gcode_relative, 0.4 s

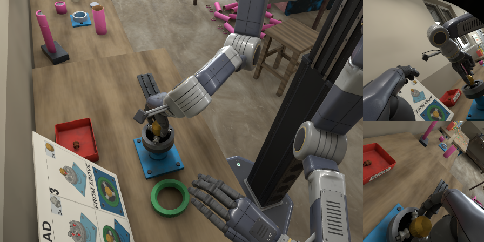R 428 -6 139, 0 0 -100, 19 -98 0, 39, tips 14 19 124, 24 73 126, 6 73 125, -10 42 56, -22 42 51. L 388 282 205, 32 -69 -65, -44 51 -74, 96, tips 15 26 114, 21 -121 115, 4 -121 116, -13 -121 112, -29 -118 92. Base. Camera 578 496 761, -26 -61 -75, -94 33 6

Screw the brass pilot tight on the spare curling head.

T1 G91 G1 X-0.4 Y-0.4 Z-0.5 A0.0 B0.2 C43.6 S43.2
T1 M100 (thumb) 0.1 1.3 0.0
T1 M100 (middle) 0.0 -1.1 0.0
T1 M100 (ring) 0.1 0.2 4.5
T1 M100 (little) 0.8 -1.7 6.1
